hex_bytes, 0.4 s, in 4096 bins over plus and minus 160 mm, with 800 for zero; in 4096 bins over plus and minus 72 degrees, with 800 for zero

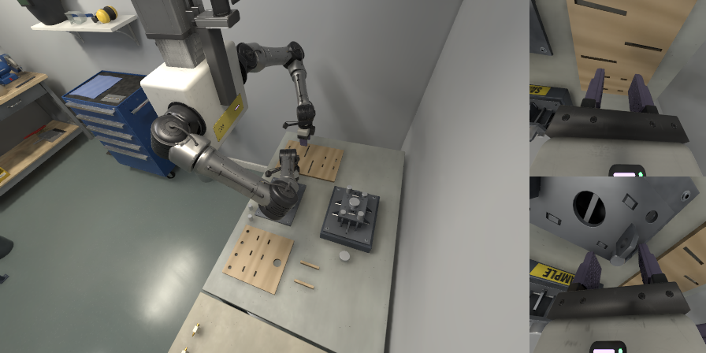R 2 936 737, -1 100 0, -38 0 93, 60. L 99 876 956, 0 100 1, 40 -1 92, 40. Base. Camera 1022, -10 76 64, 99 13 0

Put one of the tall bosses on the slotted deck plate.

7E76D75817FF7FE7F25D59464C288C80A7F7890941800800800
